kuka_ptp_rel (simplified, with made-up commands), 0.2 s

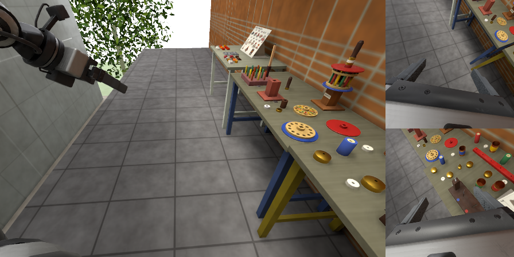R joints 88 93 -61 130 -95 72 31, 412 -338 1051, 70 10 -71, 15 -99 0, 110. L joints 79 112 -56 126 -87 63 19, 372 441 1051, 71 1 -70, 1 -100 0, 110. Torso joints 328. Base. Head 29 37. Camera 116 42 1216, 70 39 -60, 48 -88 0

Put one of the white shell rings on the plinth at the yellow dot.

R: PTP_REL {A1 -0.05, A2 -0.13, A3 -0.04, A4 -0.10, A5 -0.08, A6 0.01, A7 0.01}
L: PTP_REL {A1 -0.07, A2 -0.14, A3 0.00, A4 -0.08, A5 -0.09, A6 0.02, A7 0.04}
SET_base({forward 14.7, left 0.0, turn_left -0.09})
